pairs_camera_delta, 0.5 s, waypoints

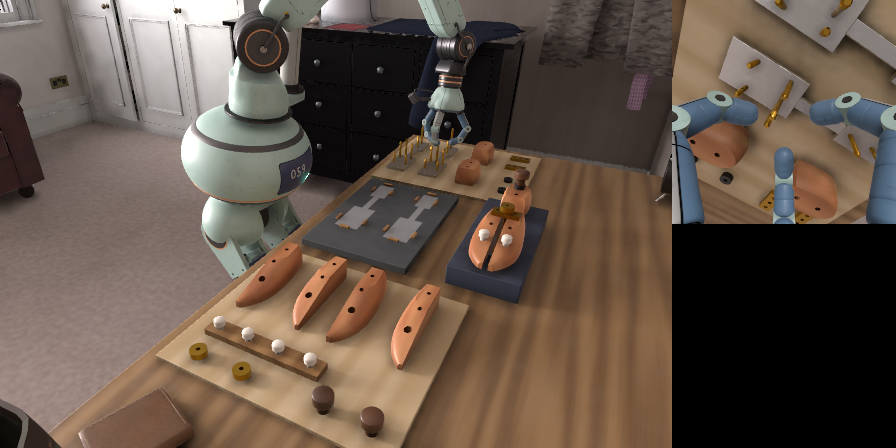R 282 -217 1325, -9 94 34, 48 -26 84, 47, tips 0 -32 133, 27 16 133, -27 16 133. Base. Camera 538, 0 -87 -49

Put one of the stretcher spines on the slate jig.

position x=+1 y=+49 z=+34 rotation rx=+0.0 ry=-0.1 rz=-0.3 grip=+1 thumb thumb_x=+0 thumb_y=+0 thumb_z=+1 index index_x=+1 index_y=+0 index_z=+0 middle middle_x=-1 middle_y=+0 middle_z=+0
